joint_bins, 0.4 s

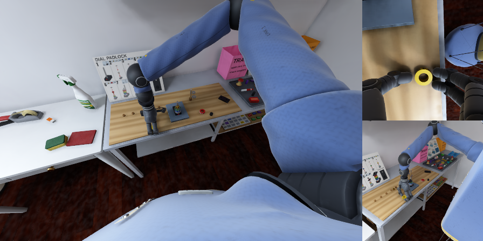R joints 104 13 -115 118 -65 2 16, 583 54 12, -1 0 -100, -100 8 1, 41, tips 0 -33 159, 15 31 160, -15 31 160. Torso joints 629. Base. Camera 130 -19 637, 59 -13 -79, -21 -98 0

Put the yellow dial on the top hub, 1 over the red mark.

128 128 128 128 128 128 128 53 128 133 128 128 124 128 128 124 128 128 128 128 128
